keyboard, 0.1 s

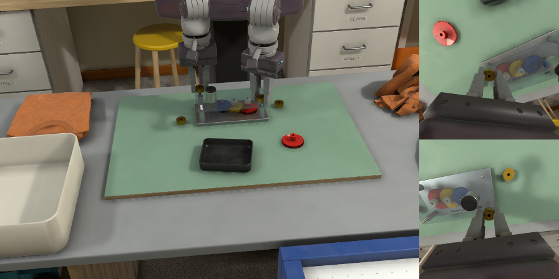R -56 649 1122, 0 100 1, -100 0 -8, 23. L 104 649 1060, 0 100 0, -85 0 53, 23. Base. Camera 1493, -3 59 80, 100 5 0

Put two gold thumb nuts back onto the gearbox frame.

R> f1 x5 L> x4
